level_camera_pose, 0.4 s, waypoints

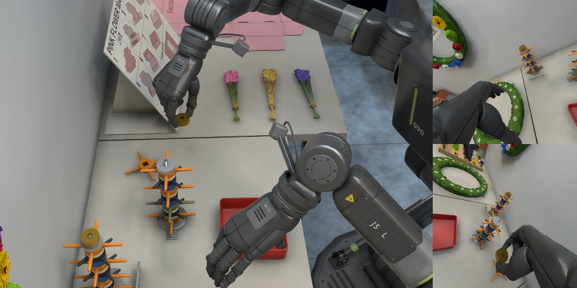R -81 759 816, 0 100 0, -65 0 -76, 15, tips 15 26 124, 15 67 125, 7 45 63, -10 43 56, -22 42 51. L 41 734 463, 0 100 0, 93 0 37, 96, tips 15 12 123, 21 -106 124, 4 -106 125, -13 -107 122, -28 -104 102. Camera 973, -1 72 70, 100 1 0
R480690454500600500435500424015t500500500i500500500m500500500r500500500l500500500 L510684366500600500593500537096t500500500i500500500m500500500r500500500l500500500

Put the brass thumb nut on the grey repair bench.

R480711455500600500408500460000t501511497i502489498 L510683366500600500593500537096
